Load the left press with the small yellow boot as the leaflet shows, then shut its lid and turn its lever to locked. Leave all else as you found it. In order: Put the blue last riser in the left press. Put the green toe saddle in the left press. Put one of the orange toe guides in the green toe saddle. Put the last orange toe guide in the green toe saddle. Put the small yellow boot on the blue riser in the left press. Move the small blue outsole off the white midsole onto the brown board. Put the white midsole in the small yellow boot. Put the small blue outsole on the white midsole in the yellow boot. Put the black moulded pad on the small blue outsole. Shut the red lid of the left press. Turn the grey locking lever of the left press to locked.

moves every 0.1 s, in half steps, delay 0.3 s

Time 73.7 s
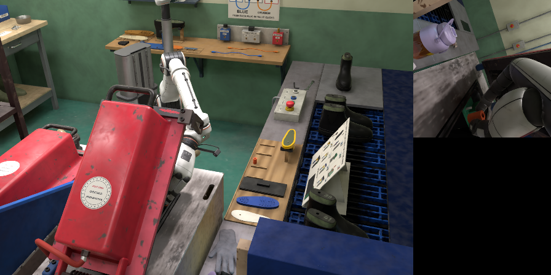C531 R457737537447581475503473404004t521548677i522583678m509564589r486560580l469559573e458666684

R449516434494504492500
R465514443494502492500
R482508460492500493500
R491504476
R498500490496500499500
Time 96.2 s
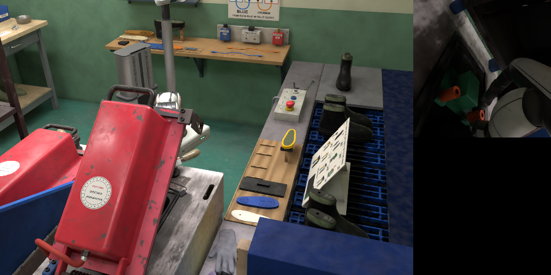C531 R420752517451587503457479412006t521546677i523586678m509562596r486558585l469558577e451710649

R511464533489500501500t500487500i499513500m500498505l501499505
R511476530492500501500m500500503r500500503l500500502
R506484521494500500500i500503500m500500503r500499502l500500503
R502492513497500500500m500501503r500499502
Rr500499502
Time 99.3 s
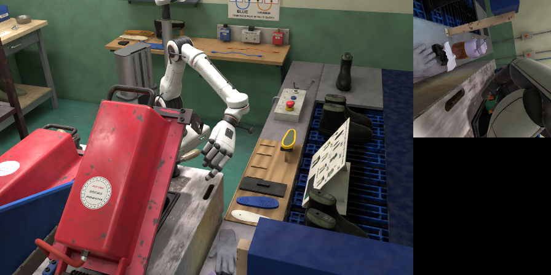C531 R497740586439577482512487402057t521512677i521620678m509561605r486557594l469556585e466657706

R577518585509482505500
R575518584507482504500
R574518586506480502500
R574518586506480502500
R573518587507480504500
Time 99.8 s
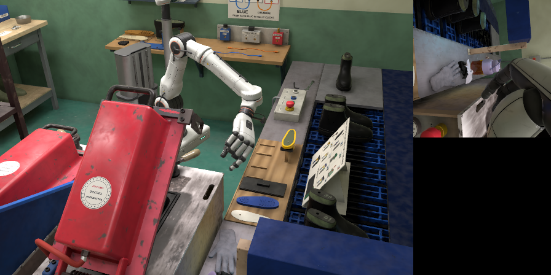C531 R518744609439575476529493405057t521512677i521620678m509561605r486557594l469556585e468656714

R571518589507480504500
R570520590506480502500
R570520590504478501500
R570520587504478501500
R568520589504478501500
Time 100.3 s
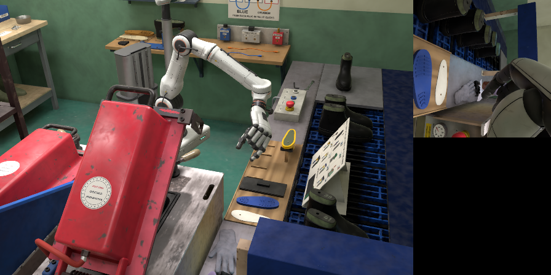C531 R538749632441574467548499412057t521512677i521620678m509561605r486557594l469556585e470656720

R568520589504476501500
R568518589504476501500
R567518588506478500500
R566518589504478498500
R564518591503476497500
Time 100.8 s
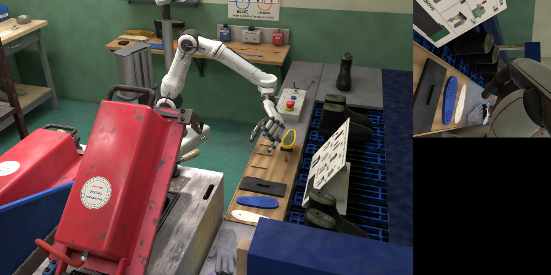C531 R557754656447573456566502425057t521512677i521620678m509561605r486557594l469556585e475657726

R566520592503476497500
R564520591504476498500
R563520589504476498500
R563520592504476495500
R558520588505478494500
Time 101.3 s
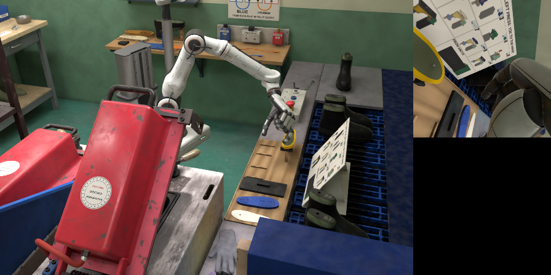C531 R573759677457573447579503439057t521512677i521620678m509561605r486557594l469556585e482659732

R557518584505478494500
R549516572504480495500
R538512560504484495500
R525508541504488495500
R516504524503492497500
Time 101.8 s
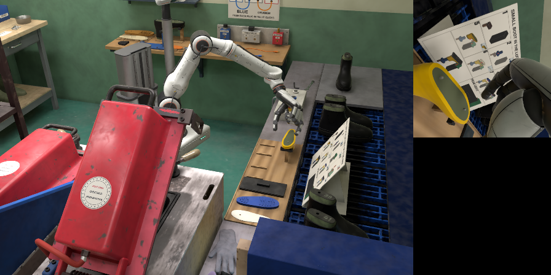C531 R592766704472575440591502459057t521512677i521620678m509561605r486557594l469556585e488663739

R508502509
hold
hold
hold
hold
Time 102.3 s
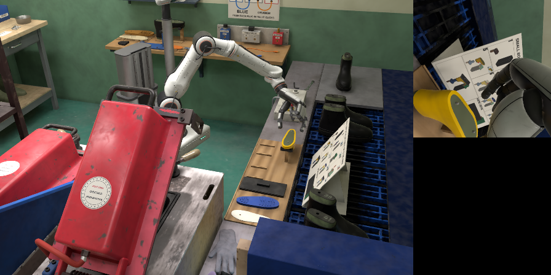C531 R599768714479576439595501468057t521512677i521620678m509561605r486557594l469556585e491665742

hold
R497498497
hold
R497498497
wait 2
R498504499t500502500
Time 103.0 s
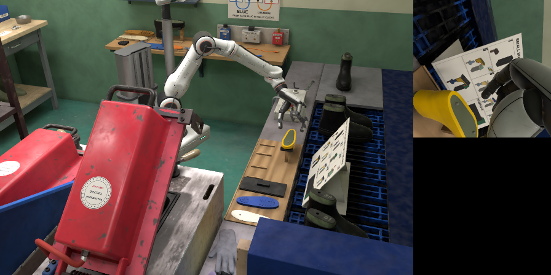C531 R599768713479577439595501468057t521512677i521620678m509561605r486557594l469556585e491664742

R498510499t500505500i500497500
R498520499500502497500t500505500
R498528499t500505500i500497500
R498538499t500504500i500496500
R498542499t500504500i500496500
R498542499t500504500i500496500
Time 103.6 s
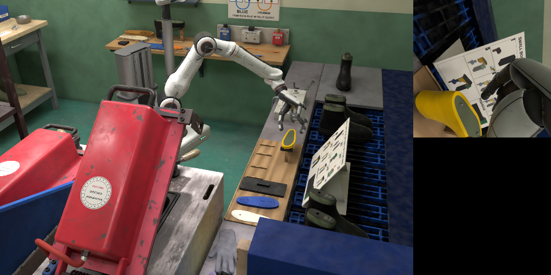C531 R599772713479577439595500467052t522516677i521618678m509561605r486557594l469556585e492665742

R497532500t500504500i500495500
R497522500t500504500i500495500
R497512500t500504500i500494500
Rt500504500i500494500
R498500499t500504500i500494500
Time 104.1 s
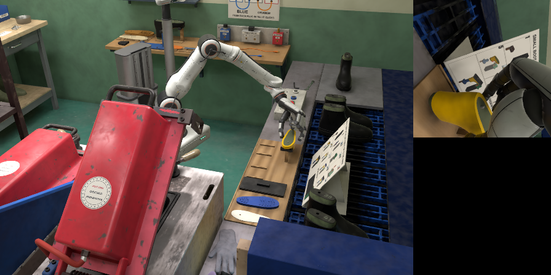C531 R599782713479577439595500467043t522522677i521612678m509561605r486557594l469556585e497669743

Rt500504500i500494500
Rt500504500i500493500
Rt500505500i500493500
Rt500505500i500493500
Rt499500500i500493500
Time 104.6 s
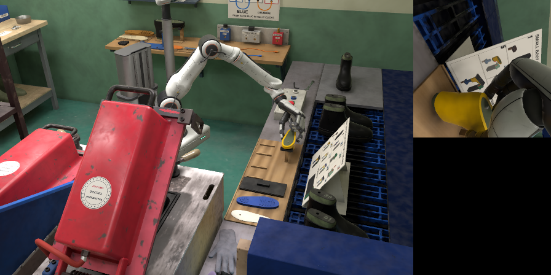C531 R599784713480577439595499467033t522528677i522603679m509561605r486557594l469556585e498669743

Rt500504499i500494498
Rt501514497i502486496m500500497r500500497l501500497
R497498500t502524495i503479494m500499495r500500496l501501496
Rt502527494i503476493r500500496
Rm500500495r500500496l501501496
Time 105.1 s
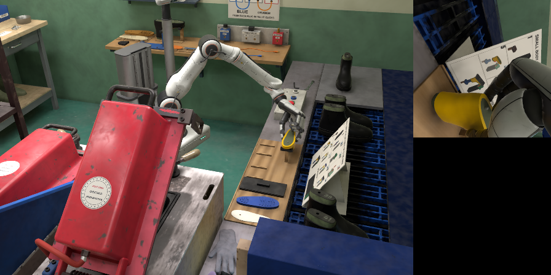C531 R600783713480577439595499468028t521530677i522596679m509561605r486557594l469556585e498669743

Ri503475493m500500495r500500496
R499496502r500500496l501501497
Rm500500496r500501496l500501497
Ri503476493m500500496r500501496l500501497
R497496500
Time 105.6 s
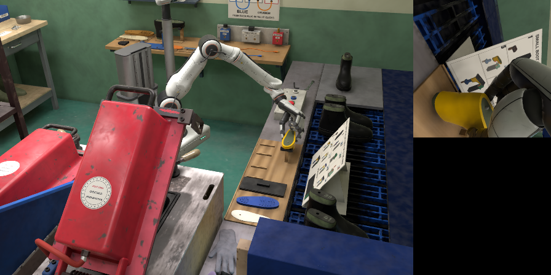C531 R599784713480577439595500468025t522532677i522595678m509561597r486557587l470557579e498669743

Rm500501496r499501497l500501497
R497490500
R497482500
R497464500m500502498r500502498l500501498
R497444500
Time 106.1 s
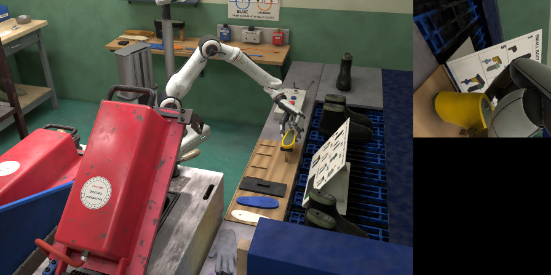C531 R599784713480577439595500467025t522532677i521595678m509561592r486558582l470558575e497669743

R489422491502500501500
R476408476503500505500
R460402460506498508500
R454402449508498509500
R449408440508498509500
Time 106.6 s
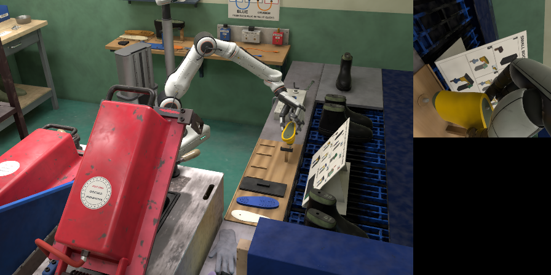C531 R598770712479577440595500468026t522532677i521595678m509564589r486560580l469560572e492665742

R446414434506498511500
R445418429505500510500
R444424424505500510500
R442430420505500507500
R441434419505500507500
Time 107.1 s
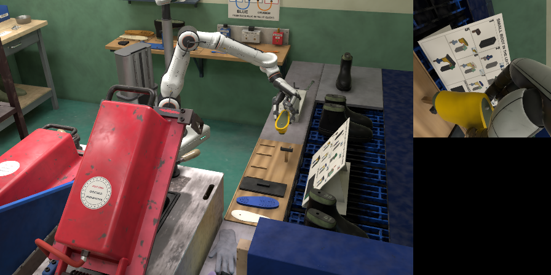C531 R585746697475579444595510471026t522532677i521595678m509564589r486560580l469560572e473655735

R439438418502500507500
R439442415502500507500
R436446415503500505500t500526494r499501500
R436448415502500504500
R433450415502500504500
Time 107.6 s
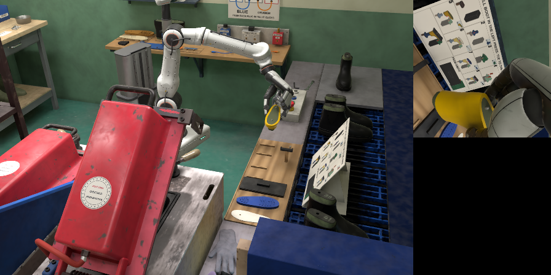C531 R570729675470580447595517473026t522532677i521595678m509564589r486560580l469560572e457652731

R432454417
R430456415499502504500
R428458416499502504500
R426462417
R423464417499500504500
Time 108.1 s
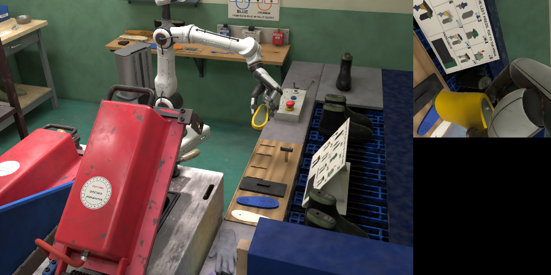C531 R553716652468580449594521474026t521532677i521595678m509564589r485561580l469560572e447651731

R425466419
R422468419
R419472419496502502500
R417474422
R415480424497500503500
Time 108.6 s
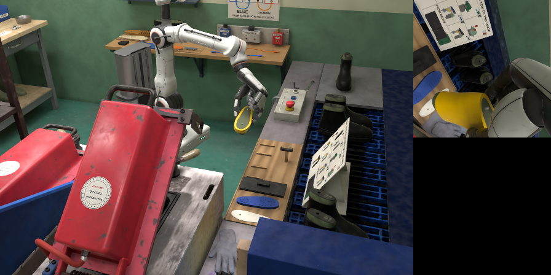C531 R533707629467580450594523474026t521532677i521595678m509564589r485561580l469560572e444651733

R414482422496498502500
R415488424496500502500
R411490425496500502500
R410494427496500502500
R410500427494500500500
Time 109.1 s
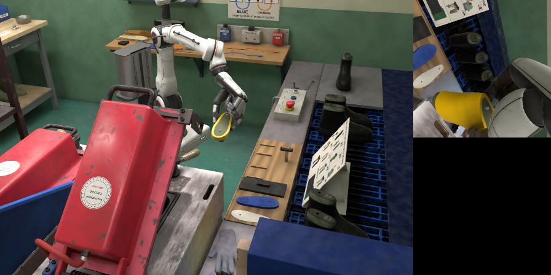C531 R510702607467579448594523474026t521532677i521595678m509564589r485561580l469560572e445651732

R411506428494498498500
R409514428494498498500
R410518430494500498500
R410526432495500496500
R412534434494500495500
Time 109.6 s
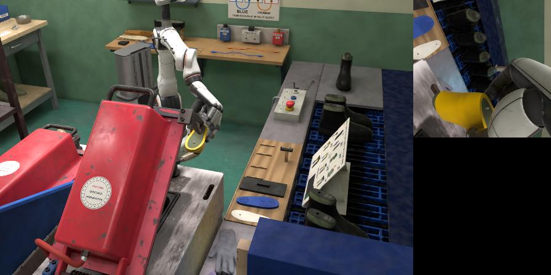C531 R486702586469578445595520475026t521532677i521595678m509564589r485561580l469560572e446651725

R415540436492500493500
R418548439494502492500
R418558442494502492500
R423564446494502489500
R430566452494504489500
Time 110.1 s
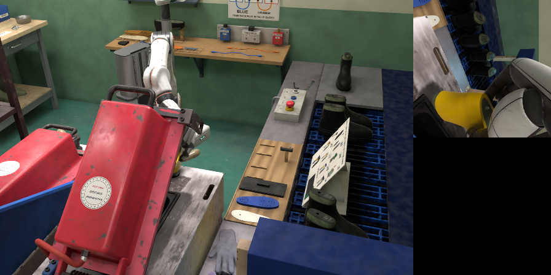C531 R463712566474577442596513475026t521532677i521595678m509564589r485561580l469560572e445653713

R439564460494506489500
R454556471494506492500
R469540481497504495500
R482524490497502497500
R490510496
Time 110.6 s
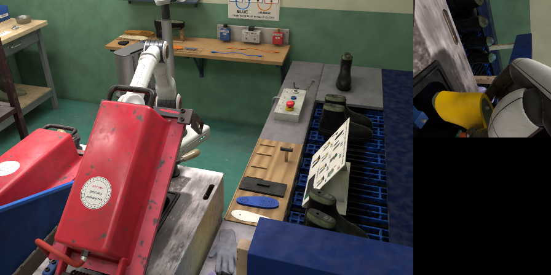C531 R444730552480577440596502471026t521532677i521595678m509564589r485561580l469560572e439657699

hold
hold
R503496503
hold
hold
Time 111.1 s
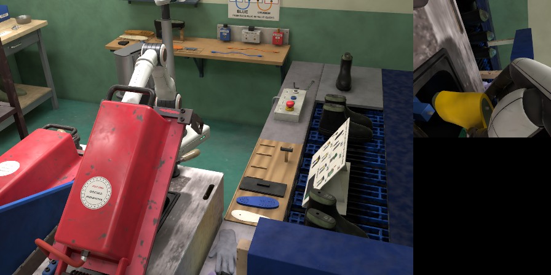C531 R440735550481577439595500469026t521532677i521595678m509564589r485561580l469560572e437659695

R502496504
R505498504
R505498504
hold
hold
R498500499
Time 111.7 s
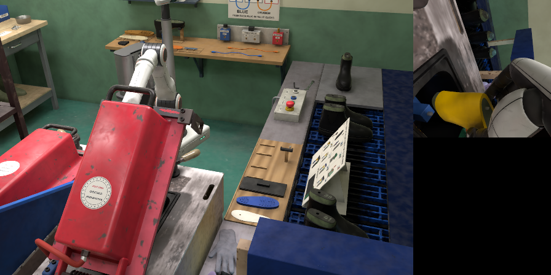C531 R440735550481577439595500470026t521532677i521595678m509564589r485561580l469560572e437659695

R495506490
R488518477499502502500
R484528467
R484536467497500503500
R485536471
R492528485
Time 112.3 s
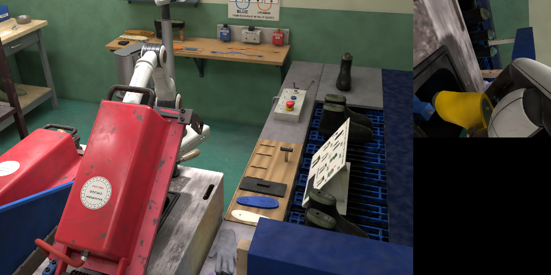C531 R439738547480577439595500469026t521532677i521595678m509564589r485561580l469560572e436661692

R498518496
hold
R502500504
hold
R500496503
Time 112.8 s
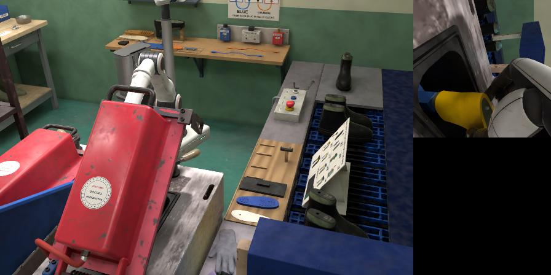C531 R436747540479576439595501469026t521532677i521595678m509564589r485561580l469560572e435665684

hold
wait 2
R499496502
hold
hold
Rt500526493i504476493
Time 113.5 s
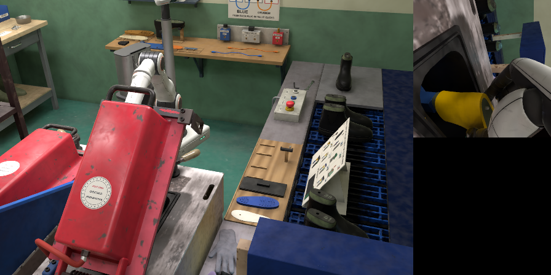C531 R436747540479576438595501469026t521532677i521595678m509564589r485561580l469560572e435665685

hold
R502498501
R501500498
R501502496
R501502496
R501502498
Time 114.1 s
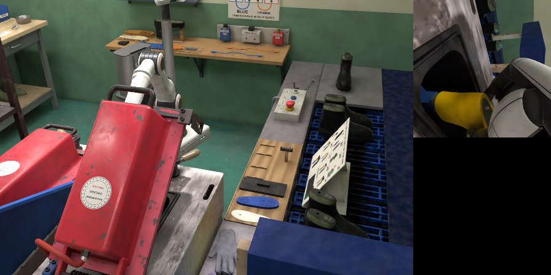C531 R436747540479576438595501469026t521533676i522595678m509564589r485561580l469560572e435666684

R501500498
R501500498
R502502501
R500504506
R500506506
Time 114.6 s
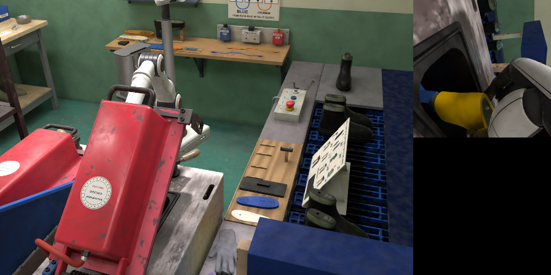C531 R436749539479576438595501469026t521533676i522595678m509564589r485561580l469560572e434667683

R500508506
R502496504
Rt504525494
hold
hold
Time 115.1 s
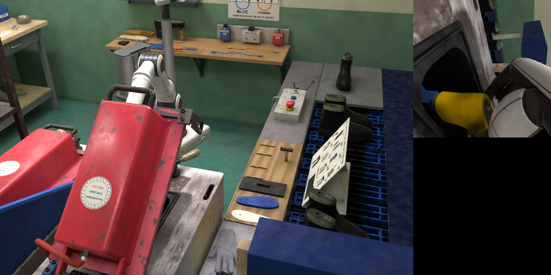C531 R436749538479575438595501469026t519533676i522596678m509564589r485561580l469560572e434667683

hold
R500498503
R499496504
R500490506
R502488504
hold
R499494502
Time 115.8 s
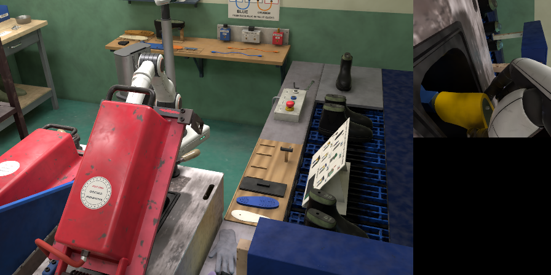C531 R436749539479576438595501469026t520533676i522596678m509564589r485561580l469560572e434667683

hold
hold
hold
hold
R501496498
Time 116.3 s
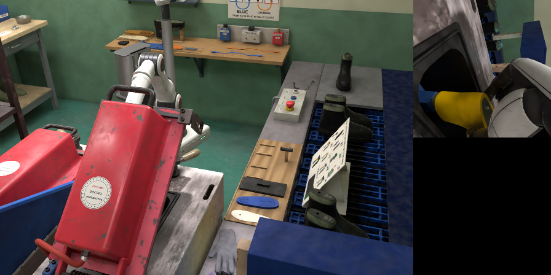C531 R436748539479576438595501469026t521533676i522596678m509564589r485561580l469560572e435666683

R503498497
R503502497
R500502500
R500502503
R500504503
R500506503
R502508504
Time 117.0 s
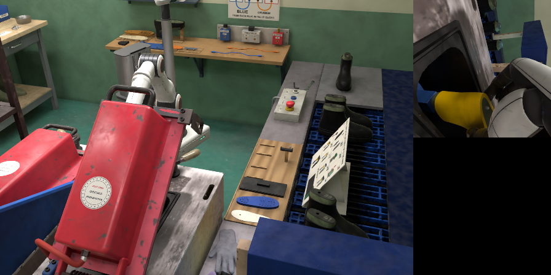C531 R436749538479576438595501469026t521533676i522596678m509564589r485561580l469560572e435667682

R502506504
R500506503
hold
hold
R500498503t502521495i502481495
